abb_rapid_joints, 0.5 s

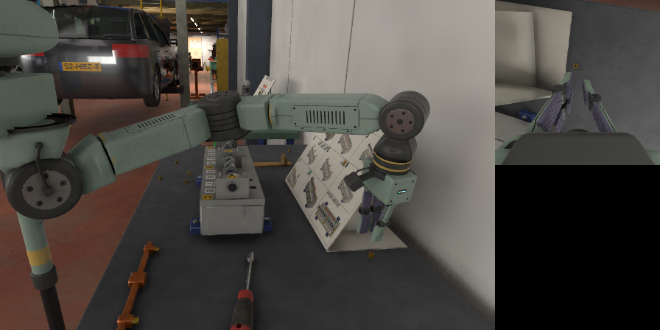R joints -32 104 90 71 86 101 131, 843 2 82, 1 19 -98, 20 -96 -18, 17. Torso joints 601. Base. Camera 538 -560 418, 8 94 -33, 100 -8 2
MoveAbsJ [-32.0,103.7,89.6,70.7,86.2,101.2,130.7], vmax, fine, tool0;
g_MoveTo 17.0;
Set_torso [600.8];
Set_base [0.0,0.0,0.0];

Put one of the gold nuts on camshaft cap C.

MoveAbsJ [-31.6,101.3,91.6,67.6,88.9,98.5,149.8], vmax, fine, tool0;
Set_base [0.0,-0.2,0.0];
